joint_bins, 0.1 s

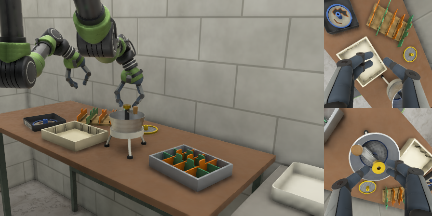R joints -52 39 52 -31 -89 -93, 486 238 201, -13 9 -99, -81 57 15, 37, tips 0 -28 145, 12 26 147, -12 26 146. L joints 54 -10 121 44 -78 103, 390 505 253, 29 25 -92, 92 -36 19, 22, tips 0 20 145, 12 -19 147, -12 -19 147. Torso joints 834. Base. Camera -125 -812 497, 58 77 -25, 80 -59 3

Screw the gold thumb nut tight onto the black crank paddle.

128 127 130 129 129 127 63 128 131 128 128 125 128 128 125 128 128 128 128 128 128 128 45 128 128 128 128 128 128 128 128 128 128 128 128 128
